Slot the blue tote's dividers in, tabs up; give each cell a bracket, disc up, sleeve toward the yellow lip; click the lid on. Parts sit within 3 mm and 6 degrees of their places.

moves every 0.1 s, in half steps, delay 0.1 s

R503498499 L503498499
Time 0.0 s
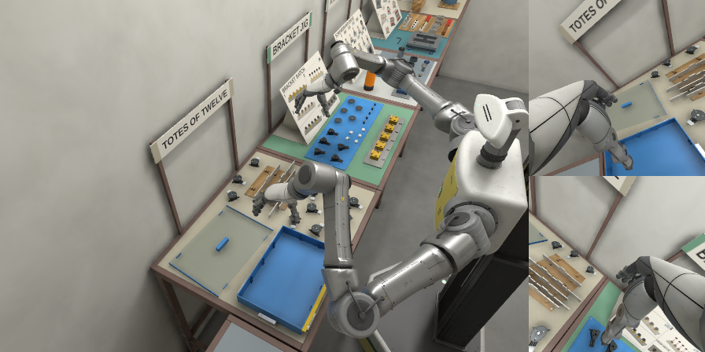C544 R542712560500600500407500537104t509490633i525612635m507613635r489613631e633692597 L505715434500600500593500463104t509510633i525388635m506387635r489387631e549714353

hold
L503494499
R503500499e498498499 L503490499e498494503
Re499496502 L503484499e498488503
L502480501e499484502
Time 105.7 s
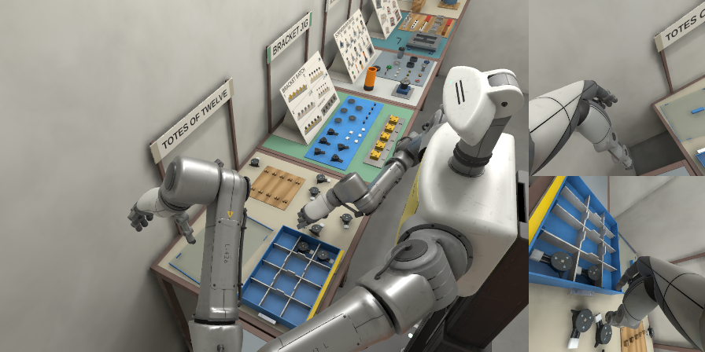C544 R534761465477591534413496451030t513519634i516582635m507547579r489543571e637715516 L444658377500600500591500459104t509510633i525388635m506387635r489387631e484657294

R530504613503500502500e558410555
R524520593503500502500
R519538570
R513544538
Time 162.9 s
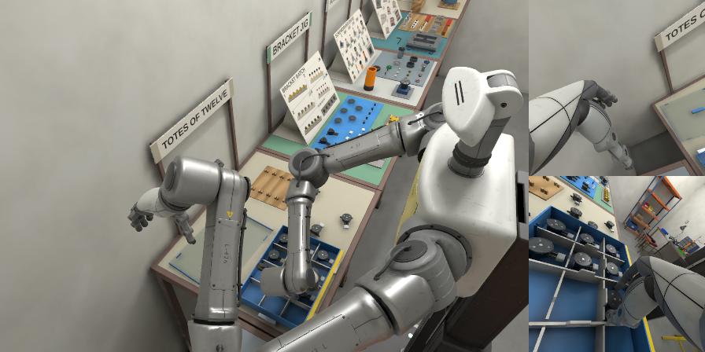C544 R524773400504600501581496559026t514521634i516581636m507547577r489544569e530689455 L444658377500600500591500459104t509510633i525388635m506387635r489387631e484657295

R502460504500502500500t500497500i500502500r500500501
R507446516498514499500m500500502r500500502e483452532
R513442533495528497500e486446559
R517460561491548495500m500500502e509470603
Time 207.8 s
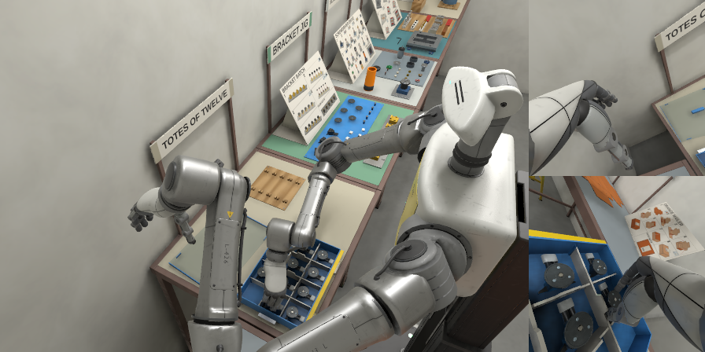C544 R499773392477597494502495400020t514525634i517575635m507548573r489545565e556709491 L444658377500600500591500459104t509510633i525388635m506387635r489387631e484657294

Rt500499500i500501500
hold
Rt500499500i500501500
Rt500499500i500501500
Rt499498500i500502500
Ri500502500
Ri500502500m500499504r500499503
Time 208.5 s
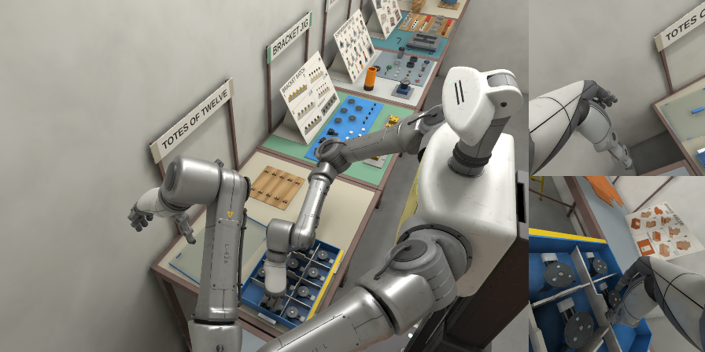C544 R499773392477597494502495400025t514522634i516579636m507548573r489545565e556709491 L444658377500600500591500459104t509510633i525388635m506387635r489387631e484657294

Rm500499505r500499505
Rm500500505r500499505
hold
hold
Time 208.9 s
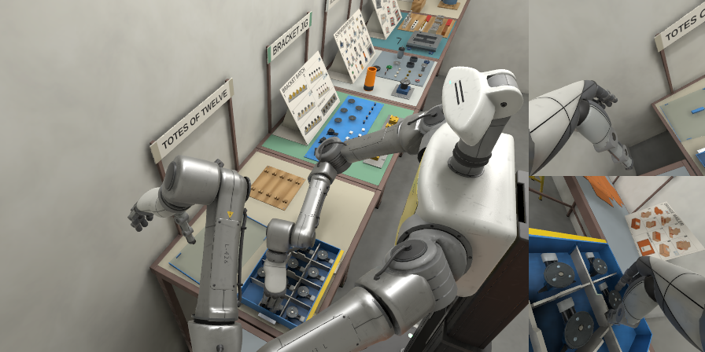C544 R499773392477597494502495400025t514522634i516580636m507547578r489544570e556709491 L444658377500600500591500459104t509510633i525388635m506387635r489387631e484657294

R503478502
R504456505t500498500i500501500
R509442520499508502500t500497500i500503500m500500501
R520442540499518502500r500500501
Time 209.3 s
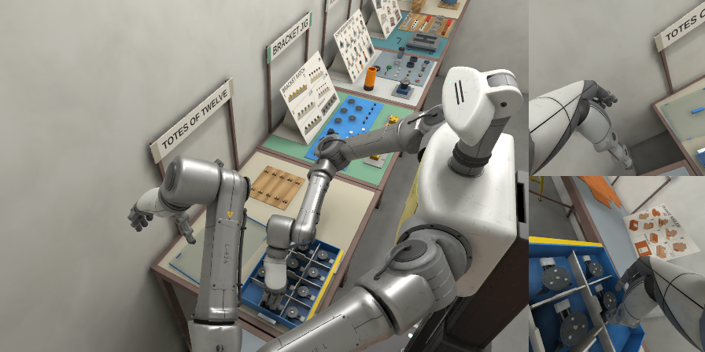C544 R499766393476597495500495400028t514520634i516581636m507547579r489544570e556707494 L444658377500600500591500459104t509510633i525388635m506387635r489387631e484657294

R532462575501530503500
R544484603501540503500t500499500m500500501
R548498615501546503500
R549502617502548504500
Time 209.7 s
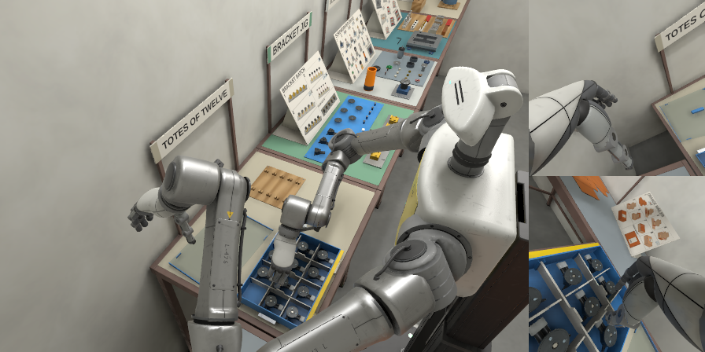C544 R507761412474597501474494403030t513519634i516583636m507547580r489544571e576712507 L444658377500600500591500459104t509510633i525388635m506387635r489387631e484657294

R547502616504548505500
R548502615504548505500
R548502615504548505500
R547502616504548505500
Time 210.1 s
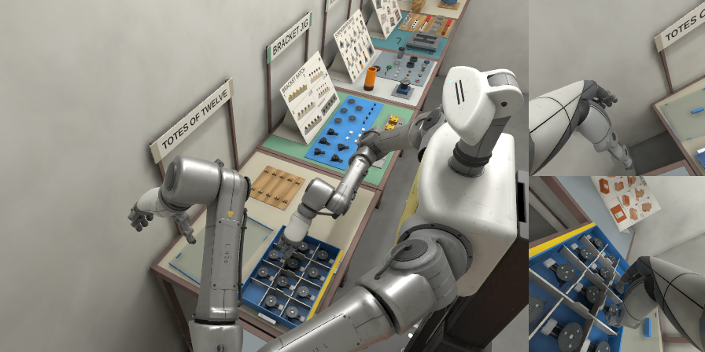C544 R516761437473596512443494418030t513519634i516583636m507547580r489544571e603717515 L444658377500600500591500459104t509510633i525388635m506387635r489387631e484657294

R547502616505548503500
R547502616505548503500
R546502618505548503500
R545504613505546503500
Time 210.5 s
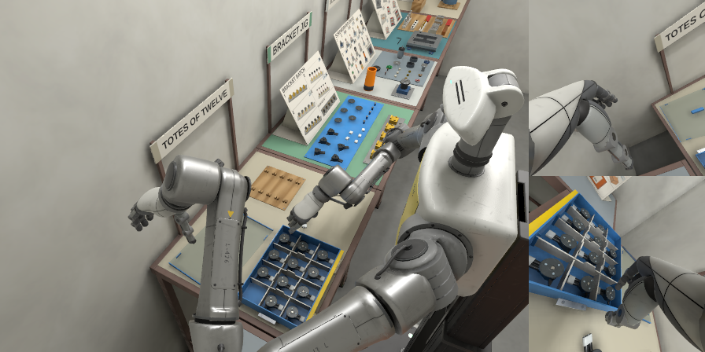C544 R526761462477595522419494441030t513519634i516583636m507547580r489544571e627716518 L444658377500600500591500459104t509510633i525388635m506387635r489387631e484657294

R538522597506540501500
R531540577506532501500
R518544543504520500500
R509540517
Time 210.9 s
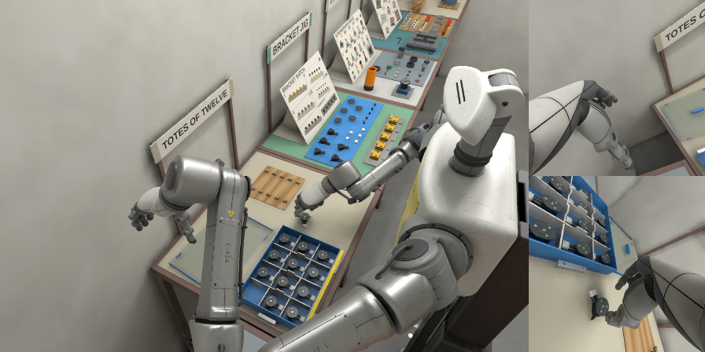C544 R532767478483594529408495461030t513519634i516583636m507547580r489544571e640716515 L444658377500600500591500459104t509510633i525388635m506387635r489387631e484657294

R503524502
hold
hold
hold
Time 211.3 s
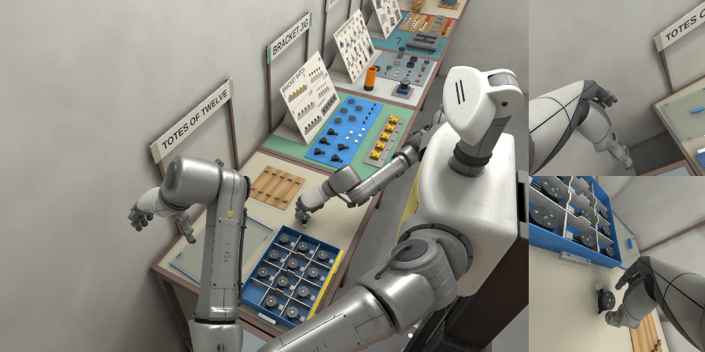C544 R532770478483594530408495462030t513519634i516583636m507547580r489544571e641717513 L444658377500600500591500459104t509510633i525388635m506387635r489387631e484657294

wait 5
R500498500
hold
hold
R501500498
hold
